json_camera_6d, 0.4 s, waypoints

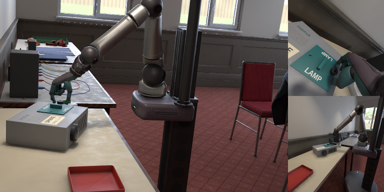R -362 21 1594, -9 97 23, -100 -10 1, 23, tips 15 20 125, 15 73 125, 6 44 74, -10 40 66, -21 39 60. Camera 539, 9 -97 -23
{"arm": {"position": [-0.362, 0.021, 1.594], "rotation": [-0.034, 0.226, -0.973, -0.995, -0.098, 0.012], "gripper": 0.023, "thumb": [0.015, 0.020, 0.125], "index": [0.015, 0.073, 0.125], "middle": [0.006, 0.044, 0.074], "ring": [-0.010, 0.040, 0.066], "little": [-0.021, 0.039, 0.060]}}

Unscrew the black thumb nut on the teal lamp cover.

{"arm": {"position": [-0.362, 0.020, 1.593], "rotation": [-0.663, 0.111, -0.740, -0.743, -0.218, 0.633], "gripper": 0.023, "thumb": [0.014, 0.020, 0.125], "index": [0.015, 0.073, 0.125], "middle": [0.006, 0.044, 0.074], "ring": [-0.010, 0.040, 0.065], "little": [-0.021, 0.039, 0.059]}}
